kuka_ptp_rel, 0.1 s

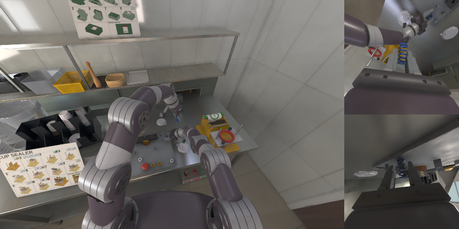R joints -9 84 28 22 68 46 -116, 613 51 38, 20 71 -67, -96 27 0, 36. L joints -20 26 18 69 17 55 -39, 532 -41 373, 13 -31 -94, 78 62 -9, 23. Torso joints 852. Base. Camera 26 0 882, 72 0 -69, 0 -100 0

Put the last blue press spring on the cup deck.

R: PTP_REL {A1 0.02, A2 0.20, A3 -0.32, A4 0.00, A5 -0.24, A6 0.16, A7 0.24}
R: GRIP(0.0)
L: GRIP(0.0)
